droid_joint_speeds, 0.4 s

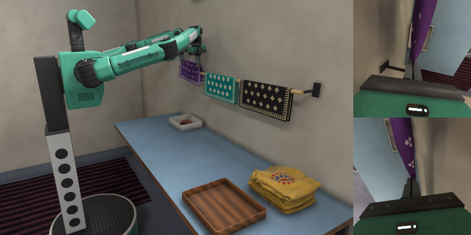R joints 105 16 -87 54 -87 98 -52, 772 -128 484, 14 1 -99, 99 0 14, 2. L joints 102 13 -81 51 87 -101 -52, 775 108 483, 13 0 -99, -99 0 -13, 2. Torso joints 737. Base. Camera -67 -1464 637, 42 85 -31, 89 -45 -3

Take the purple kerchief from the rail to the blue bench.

[0.03, 0.01, 0.01, 0.02, 0.00, 0.01, 0.01, 0.96, 0.03, 0.02, -0.01, 0.04, 0.01, 0.00, 0.02, 1.00, 0.002, 0.000, 0.000, 0.000]
